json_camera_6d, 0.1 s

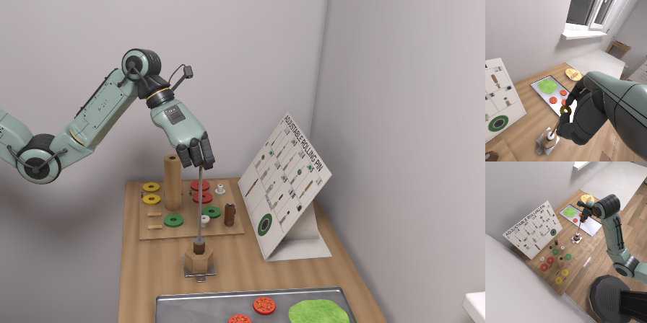R -97 7 1141, 21 78 59, 52 42 -74, 11, tips 22 35 129, 24 75 131, 8 54 76, -14 52 68. Camera 1643, 6 -89 -46
{"arm": {"position": [-0.097, 0.007, 1.141], "rotation": [0.827, -0.460, 0.323, 0.523, 0.419, -0.742], "gripper": 0.011, "thumb": [0.022, 0.035, 0.129], "index": [0.024, 0.075, 0.131], "middle": [0.008, 0.054, 0.076], "ring": [-0.014, 0.052, 0.068]}}

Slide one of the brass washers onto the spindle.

{"arm": {"position": [-0.097, 0.012, 1.144], "rotation": [0.826, -0.462, 0.322, 0.524, 0.418, -0.742], "gripper": 0.000, "thumb": [0.022, 0.041, 0.126], "index": [0.025, 0.068, 0.128], "middle": [0.008, 0.054, 0.076], "ring": [-0.014, 0.052, 0.068]}}
